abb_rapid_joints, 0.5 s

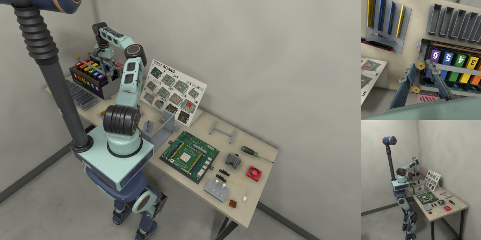R joints -28 80 79 54 -75 87 -125, 416 535 192, 0 0 -100, -43 90 0, 35. Torso joints 405. Base. Camera -313 -425 1009, 61 31 -73, 56 -83 11
MoveAbsJ [-27.8,79.5,79.1,54.3,-74.9,87.4,-124.6], vmax, fine, tool0;
g_MoveTo 34.6;
Set_torso [404.6];
Set_base [0.0,0.0,0.0];

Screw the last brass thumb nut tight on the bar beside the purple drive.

MoveAbsJ [-27.9,79.5,78.9,54.2,-74.7,87.4,-136.5], vmax, fine, tool0;
g_MoveTo 20.6;
Set_base [0.0,0.2,0.0];
